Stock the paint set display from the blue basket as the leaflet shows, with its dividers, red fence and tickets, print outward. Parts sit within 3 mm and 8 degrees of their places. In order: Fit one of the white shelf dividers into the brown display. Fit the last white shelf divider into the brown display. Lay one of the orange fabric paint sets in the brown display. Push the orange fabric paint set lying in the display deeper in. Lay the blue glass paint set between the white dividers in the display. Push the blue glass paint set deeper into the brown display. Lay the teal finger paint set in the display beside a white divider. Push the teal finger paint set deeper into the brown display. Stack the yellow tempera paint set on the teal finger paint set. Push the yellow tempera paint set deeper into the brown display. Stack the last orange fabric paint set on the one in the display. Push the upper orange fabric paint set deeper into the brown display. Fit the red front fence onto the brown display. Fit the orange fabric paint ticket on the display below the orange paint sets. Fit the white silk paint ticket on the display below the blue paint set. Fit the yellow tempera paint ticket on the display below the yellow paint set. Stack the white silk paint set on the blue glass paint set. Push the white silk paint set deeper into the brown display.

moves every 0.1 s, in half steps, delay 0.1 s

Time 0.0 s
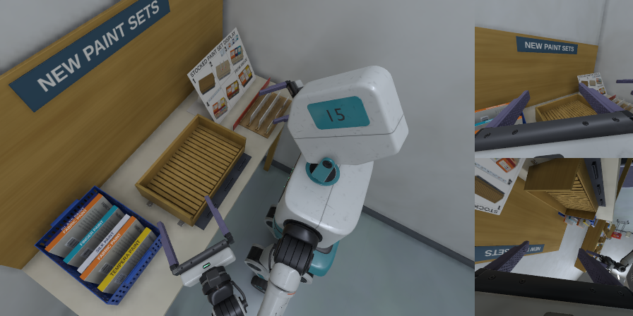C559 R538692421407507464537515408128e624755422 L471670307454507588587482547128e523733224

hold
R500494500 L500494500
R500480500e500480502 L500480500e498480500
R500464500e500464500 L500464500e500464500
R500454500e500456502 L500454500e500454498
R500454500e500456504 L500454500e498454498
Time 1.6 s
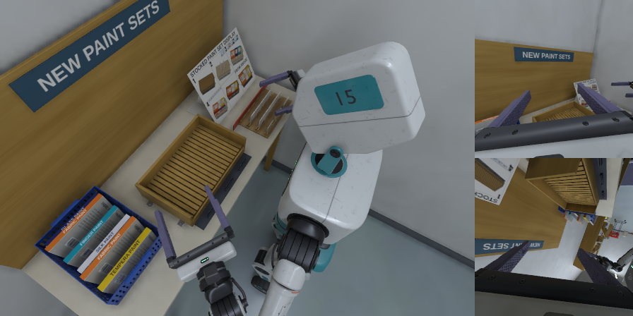C559 R537680420409509460541516410105e623741424 L473652310460501592590480539100e521720224

R481518488511482491460 L531428539530532501460
R479520486511478489460 L536412541534538499460
R479522484513478489460 L539404540536540497460
R479522484513478489474 L539402534537540495480
R481520486515480489500 L536400525537540493500
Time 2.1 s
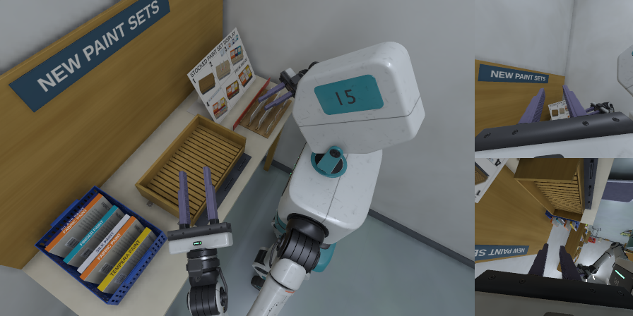C559 R531686416420522445559521422022e621734436 L483629320493473596596472499045e509714226

R483518486515480489500 L528398523535540491500
R485518487517480489500 L520396520535540485500
R487518489517482487500 L508396521534538481500
R489518491517482487500 L490396525532534475500
R489518493517482487500 L471400532529532466500
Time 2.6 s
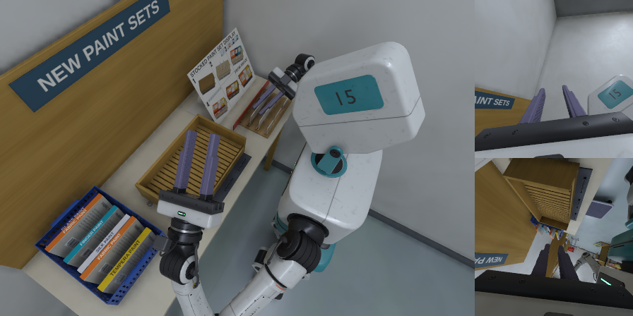C559 R527691413435540436575524439022e617723448 L486601326518443580583465457045e490704238

R490518495519484488500 L446408545524528460500
R492518497519484488500 L424420559520520456500
R492516499519486488500 L405442572512510453500
R494516499519486488500 L391468579504502452500
R494514501521486488500 L383492578500494452500
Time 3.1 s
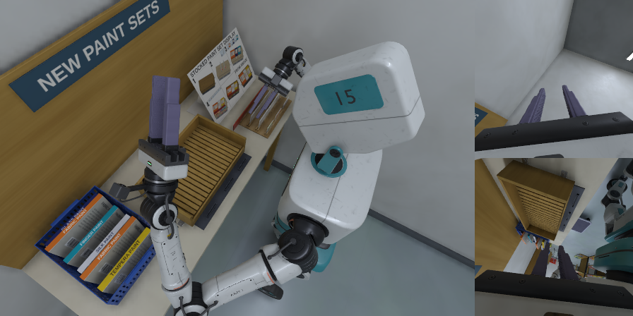C559 R525696412451559436586524455022e610710458 L465583343503427568556445439045e477692254

R495514506521488488500 L379510577496488453500
R497512508521490488500 L377530575490484457500
R497512508521490486500e461464515 L379546570486480459500
R497510510521490486500e467456515 L380560560483476460500
R499510514523490486500e472450516 L379574549481474462500
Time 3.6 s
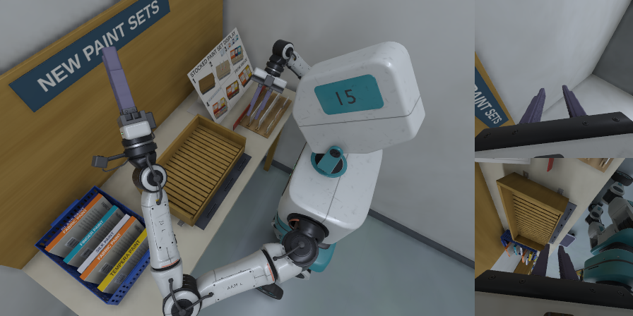C559 R524699414466577446593520470022e599700462 L432591363465439571538421452045e475673255

R500510518523492486500e473454512 L382586542479472464500
R500508518521494488500e475462508 L395588533479472468500
R499504510513496493500e486474505 L438558519486482481500
Re494492501 L479522508
hold
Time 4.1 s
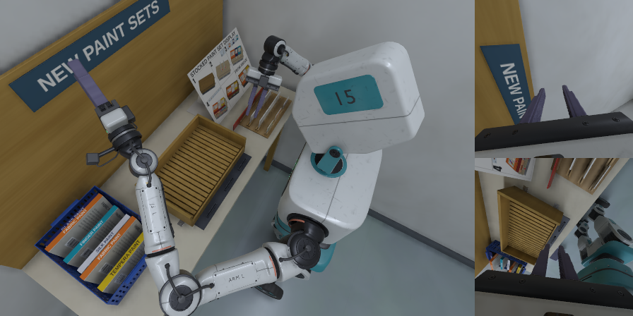C559 R524701417476587456596515477022e594692464 L411608369441459569527409469045e475663257

L504500502498500498500
hold
L500500500
R500500502502500498500 L492508499498498500500
R501502510511498493500e490482503 L457546504489486489500
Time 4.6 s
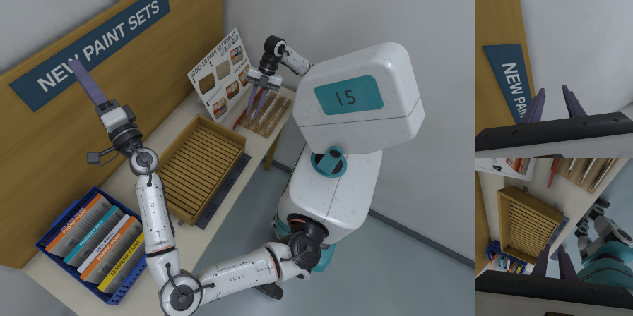C559 R524701418476587457596515477022e594692464 L410608369440460569526408470045e475662257

R502504518519496488500e476466502 L419588507478476476500
R502504524523496486500e472460501 L408610498472470471500
R502504526523498486500e478460502 L409618484470466471500
R503502528523498486500e478460500 L418622473468466471500
R505500531525498486500e476458498 L427620463466466471500
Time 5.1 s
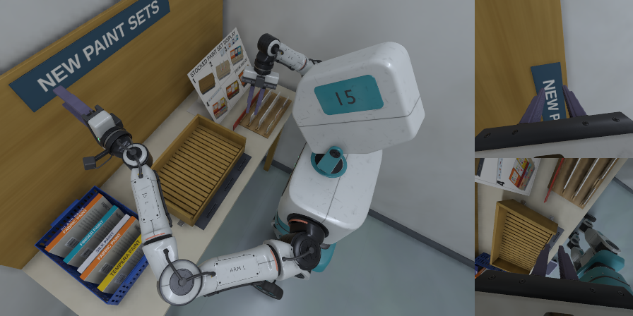C559 R524702424489596475598507483022e588682464 L387637367417493555507400498045e475653263

R505500531525500486500e486452501 L436620450466466473500
R505498533525502486500e494444499 L443618441466468473500e499484528
R507496533523504486500e498440498 L452614431464468473500e499486528
R507498535523504488500e500440496 L463608424464468473500e497492530
R507498537525504488500e501444494 L473606417464468473500e496500528
